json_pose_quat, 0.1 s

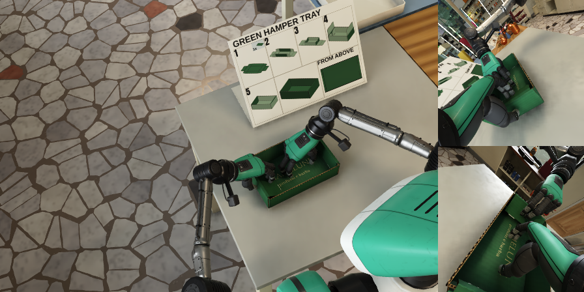R 564 -15 17, 1 0 -100, -9 100 0, 66, tips 15 5 125, 24 84 125, 6 89 125, -9 41 64, -22 40 58. L 546 120 48, 3 -21 -98, -9 97 -21, 34, tips 15 -26 124, 23 -75 125, 6 -75 125, -10 -41 64, -21 -39 58. Base. Camera -138 341 1327, 55 -10 -83, -35 -93 -12
{"right": {"position": [0.564, -0.015, 0.017], "rotation": [0.003, -0.046, 0.999, 0.000], "gripper": 0.066, "thumb": [0.015, 0.005, 0.125], "index": [0.024, 0.084, 0.125], "middle": [0.006, 0.089, 0.125], "ring": [-0.009, 0.041, 0.064], "little": [-0.022, 0.040, 0.058]}, "left": {"position": [0.546, 0.120, 0.048], "rotation": [0.008, -0.048, 0.993, -0.104], "gripper": 0.034, "thumb": [0.015, -0.026, 0.124], "index": [0.023, -0.075, 0.125], "middle": [0.006, -0.075, 0.125], "ring": [-0.010, -0.041, 0.064], "little": [-0.021, -0.039, 0.058]}, "base": [0.000, 0.000, 0.000]}

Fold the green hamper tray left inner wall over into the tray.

{"right": {"position": [0.564, -0.016, 0.009], "rotation": [0.002, -0.045, 0.999, -0.008], "gripper": 0.071, "thumb": [0.015, 0.004, 0.125], "index": [0.024, 0.089, 0.125], "middle": [0.006, 0.090, 0.125], "little": [-0.021, 0.040, 0.058]}, "left": {"position": [0.543, 0.128, 0.040], "rotation": [0.006, -0.048, 0.995, -0.085], "gripper": 0.033, "index": [0.023, -0.073, 0.125], "little": [-0.021, -0.040, 0.057]}}
